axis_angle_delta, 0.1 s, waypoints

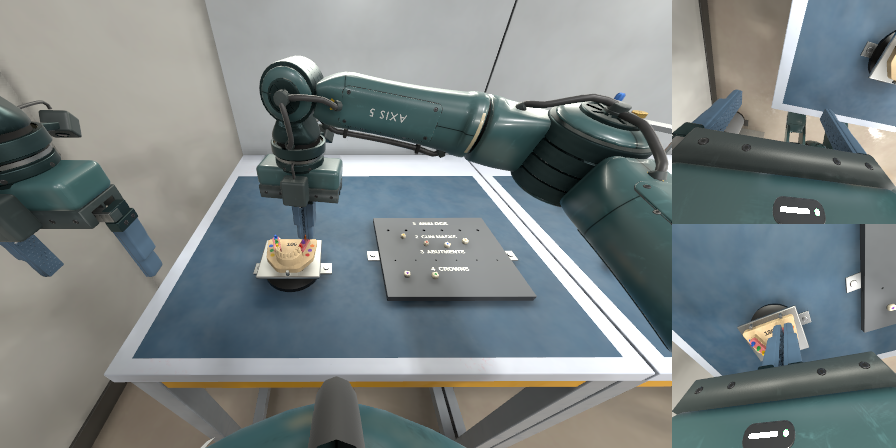R 430 50 72, -2 1 -100, -14 -99 0, 3. L 311 277 124, 0 0 -100, 0 -100 0, 110. Base. Head 0 40. Camera 114 0 350, 77 0 -64, 0 -100 0

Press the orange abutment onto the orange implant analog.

right rotation: 0.03 -0.59 0.81 0.6; gripper: 1.8
left position: 0.0 0.0 0.0
base: 0.0 0.0 0.0
head: 0.2 0.0
